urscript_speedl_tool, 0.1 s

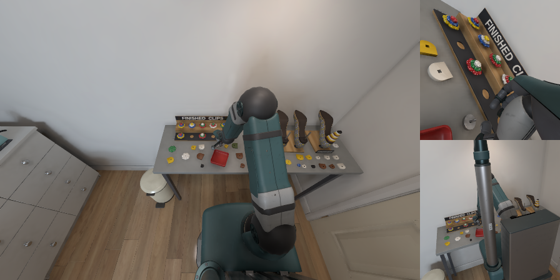R 57 757 572, 11 99 11, -37 -6 93, 14, tips 17 27 106, 17 68 108, 6 44 74. Base. Camera 802, 0 79 61, 100 0 0

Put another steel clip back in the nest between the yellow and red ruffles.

speedl(in_tool([0.000, 0.000, 0.000, 0.00, 0.00, 0.00]), a=5)
rq_move(218)
set_thumb([0.000, 0.000, 0.000])
set_index([0.000, 0.000, 0.000])
set_middle([0.000, 0.000, 0.000])
set_base([0.000, 0.000, 0.00])
